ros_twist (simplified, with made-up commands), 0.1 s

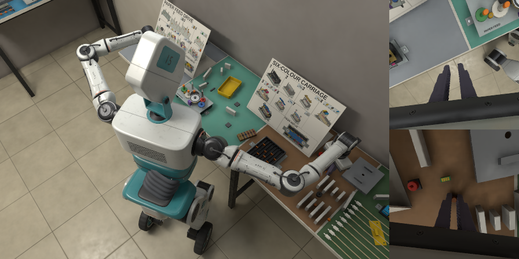R 282 -709 814, 0 0 -100, -74 -68 0, 12. L 470 260 937, 0 0 -100, -69 -72 0, 19. Base. Camera -543 -473 2150, 50 27 -82, 40 -92 -6

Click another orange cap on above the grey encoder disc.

right_twist: {linear: {x: 0.000, y: 0.000, z: 0.069}, angular: {x: 0.00, y: 0.00, z: 0.00}}
right_gripper: {position: 0.000}
left_twist: {linear: {x: 0.000, y: 0.000, z: 0.000}, angular: {x: 0.00, y: 0.00, z: 0.00}}
left_gripper: {position: 0.019}
cmd_vel: {linear: {x: 0.000, y: 0.000}, angular: {z: 0.00}}
